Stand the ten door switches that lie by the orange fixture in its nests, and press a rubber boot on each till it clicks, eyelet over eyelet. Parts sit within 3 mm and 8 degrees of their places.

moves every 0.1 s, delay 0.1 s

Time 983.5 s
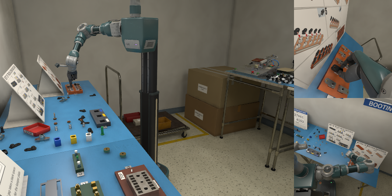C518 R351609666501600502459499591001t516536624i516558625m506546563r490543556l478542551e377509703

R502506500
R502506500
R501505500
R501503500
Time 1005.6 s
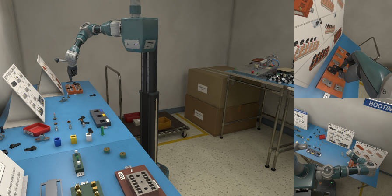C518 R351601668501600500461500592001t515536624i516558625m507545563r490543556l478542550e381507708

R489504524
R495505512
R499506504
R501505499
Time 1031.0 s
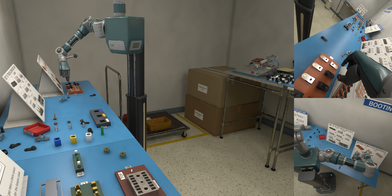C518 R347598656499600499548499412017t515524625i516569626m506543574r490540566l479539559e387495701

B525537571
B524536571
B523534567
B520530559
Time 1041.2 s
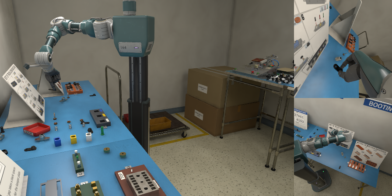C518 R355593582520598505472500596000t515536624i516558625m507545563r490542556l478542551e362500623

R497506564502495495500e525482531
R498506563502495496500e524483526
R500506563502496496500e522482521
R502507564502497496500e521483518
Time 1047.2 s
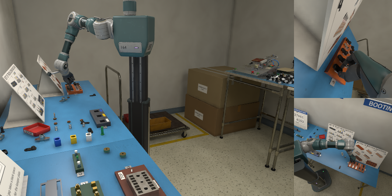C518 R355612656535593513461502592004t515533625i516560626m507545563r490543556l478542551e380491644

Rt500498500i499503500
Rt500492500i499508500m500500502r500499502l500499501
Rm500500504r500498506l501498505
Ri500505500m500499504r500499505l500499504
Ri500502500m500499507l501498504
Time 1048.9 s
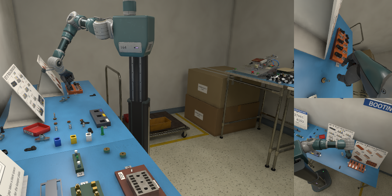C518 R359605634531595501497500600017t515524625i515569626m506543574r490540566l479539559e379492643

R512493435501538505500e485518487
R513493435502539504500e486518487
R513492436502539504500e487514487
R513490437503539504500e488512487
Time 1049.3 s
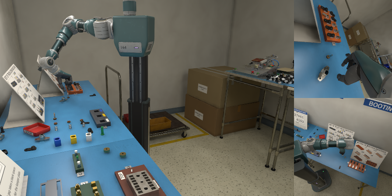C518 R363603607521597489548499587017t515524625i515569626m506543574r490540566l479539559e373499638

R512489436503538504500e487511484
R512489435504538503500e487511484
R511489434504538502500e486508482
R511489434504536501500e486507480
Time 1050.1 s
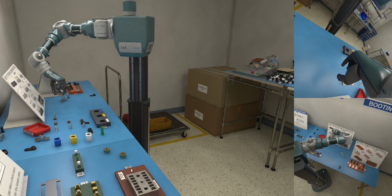C518 R372594553500600491600500502017t515524625i515569626m506543574r490540566l479539559e361506622

R509498432501525500500
R508500432501524500500
R507503433501524500500
R507505433500523500500e489502449
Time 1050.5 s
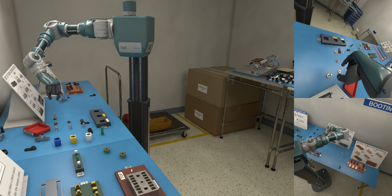C518 R375593525499600495594500466017t515524625i515569626m506543574r490540566l479539559e354507604

R507508434500522500500e493500445
R507510434500521500500
R507513435500521500500
R506516435500521500500
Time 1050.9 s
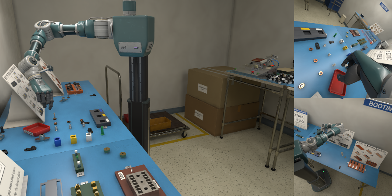C518 R378596497499600498579500438017t515524625i515569626m506543574r490540566l479539559e352507581

R506518435500522500500
R506521436500522500500
R505521440500522501500
R504521447500520501500
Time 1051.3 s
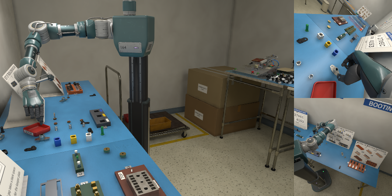C518 R381603470500600500556500417017t515524625i515569626m506543574r490540566l479539559e356509556

R504518456499517501500
R503516469499513500500
R501513481499508501500
R500511493499504501500
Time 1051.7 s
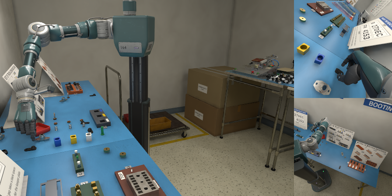C518 R383611451501600501534501406017t515524625i515569626m506543574r490540566l479539559e365512537

R501507499
R501504502
R501501501
hold
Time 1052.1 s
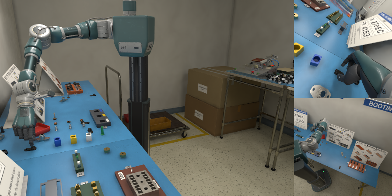C518 R383615449501600501531500405017t515524625i515569626m506543574r490540566l479539559e366514535

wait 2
R502499501
hold
R503499502
R503499503
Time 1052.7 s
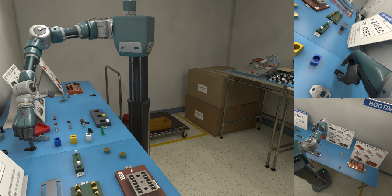C518 R382615449500600500531500405017t515524625i515569626m506543574r490540566l479539559e367514535

hold
hold
hold
R500506502500499501500t500503499i500498499
R499513502500498501500t500508499i500494499m500500499r500500499l500500499
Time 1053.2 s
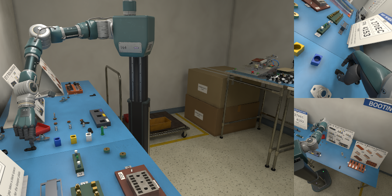C518 R383615449500600500531500405017t515524625i515569626m506543574r490540566l479539559e366514535

R500514502t500502500i500498500m501500500r500500501l501500500
R500510501t500503500i500498500r500499500
Rt500498500i500501500m500500501r500500501l500500501
Rt500498500
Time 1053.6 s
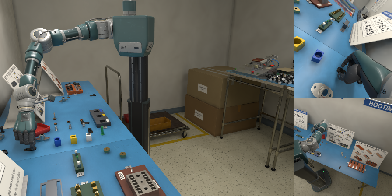C518 R382620450500600501532501405010t515529624i515565625m507543574r490540566l479539559e367519535

R503499501
hold
R502499501t500503500i499499500
Rt500505500i500497500
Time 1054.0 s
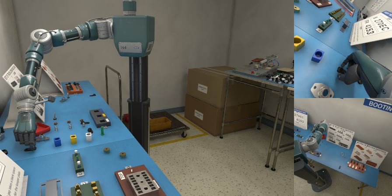C518 R382621450500600500532500405012t515527624i516566625m506543574r490540567l478539560e367520535

Rt500505500
Rt500505500i500496500
Rt500504500
Rt500504500i500497500
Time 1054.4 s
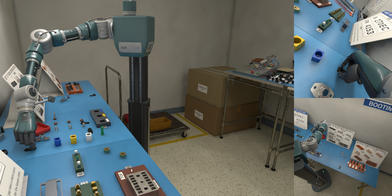C518 R382621450500600500532501405005t515533624i516563625m506543574r490540567l478539560e367520535

Rt500504500i501496500
Rt500501500i500499500
Rt500505498i500496498m500500499r500500498l501500499
Rt501510496i501492497m500500497r500500497l501500497
R502497501i501491497r500500497
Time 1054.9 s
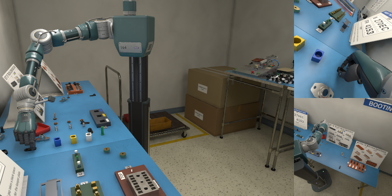C518 R382621450500600500532500405002t515535625i515561625m506543574r490540566l479539560e367520535

R503487501499500500500t501509497m500500497r500500497l501500497
R502476504499499500500m500500497r500500497l501500497
R500471514500493500500m500500497r500500497
R498470527500485500500m500500497r500500497l500500498
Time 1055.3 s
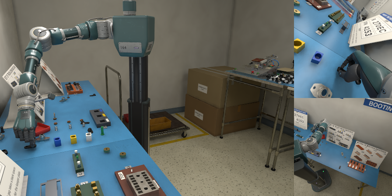C518 R382616450500600500533500406000t515537624i516560625m506544571r490540562l479539556e366515536

R495470541500476500500t501509497i502491497m500500497r500500497l500500498
R493470551500470500500m500500497l500501498
R492473556500467500500m500500497r500501498
R493476558500466500500i501491497m500500497l500501499
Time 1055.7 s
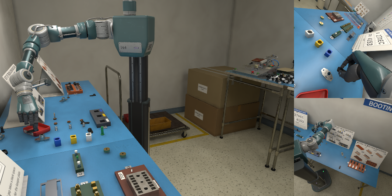C518 R380604465499600500560500420000t515537624i516559625m506544567r490540559l479539553e357513553

R493481559501465500500
R493485559501465500500m500501498r500501499l500501499
R493490556501467500500
R493494552501469500500
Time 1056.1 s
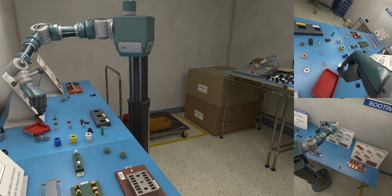C518 R376596489499600499591500458000t515537624i516559625m507544564r490541557l479540552e353511570

R494498549501471500500r499501499l500501499
R494501548501472500500
R494504548501472500500
R494507546501473500500
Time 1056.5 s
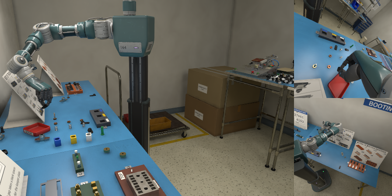C518 R372594509500600499600500499000t515537624i516559625m507545563r490542556l478542551e352510579

R495512540501476500500
R496514533501481500500
R498509519501489500500
R500503507
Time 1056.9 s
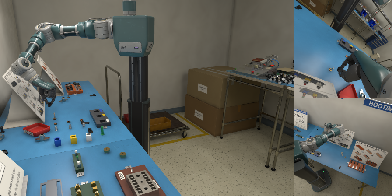C518 R370598526500600499594500533000t515537624i516559625m507545563r490542556l478542551e352510585

R502500501e499497495
Re500498498
R502499500500500501500
hold
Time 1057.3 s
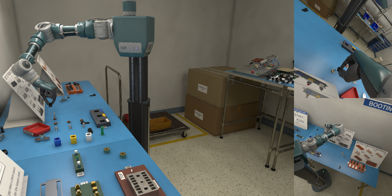C518 R369599527500600499593500536000t515537624i516559625m507545563r490542556l478542551e352509585

R501499501
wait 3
R501499500
hold
hold
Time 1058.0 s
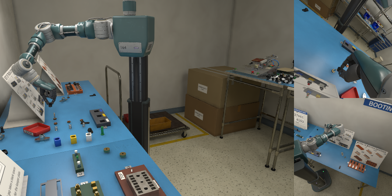C518 R369599528500600500593500536000t515537624i516559625m507545563r490542556l478542551e352510585

hold
R501500501 B497500500
B489498500
B477497501
B464495502
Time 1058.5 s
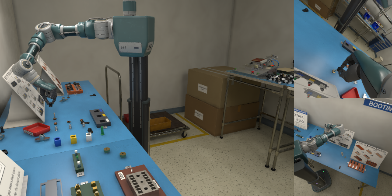C518 R369600529500600500593500536000t515537624i516559625m507545563r490542556l478542551e352510586

B453493502
B445492502
B441492502
B440492502
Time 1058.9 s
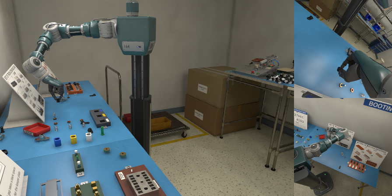C518 R373599550500600499593501537000t515537624i516559625m507545563r490542556l478542551e355509604

B442491502
B446492502
B452493502
B460495502
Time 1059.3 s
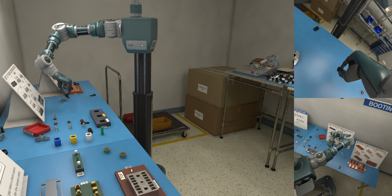C518 R376599573500600499593500537000t515537624i516559625m507545563r490542556l478542551e358510627

B471496501
B483498500
hold
hold
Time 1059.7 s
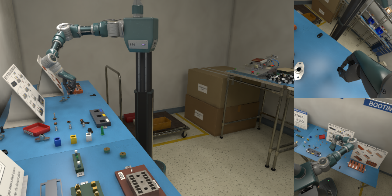C518 R378599585500600499593501537000t515537624i516559625m507545563r490542556l478542551e360510640

hold
hold
hold
Rt502509497r500501499
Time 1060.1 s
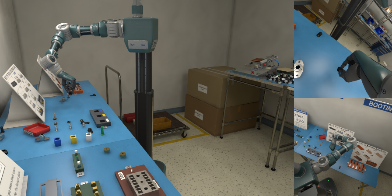C518 R378600583500600500593500537000t515537624i516559625m507545563r490542556l478542551e360510640

hold
hold
hold
R498494518500490500500
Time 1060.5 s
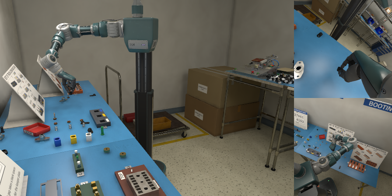C518 R378599584500600500593500537000t516537624i516559625m507545563r490543556l478542551e360510640

R495489538500478500500
R493488555500469500500
R492491562501464500500
R491494564501462501500
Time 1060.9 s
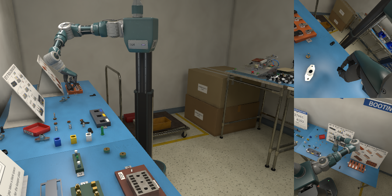C518 R375596600500600499575500566000t516537624i516559625m507545563r490543556l478542551e361508649

R490497564501461501500
R491500564501461501500
R491503564501461501500e517490547
R491506564501461501500e522489549
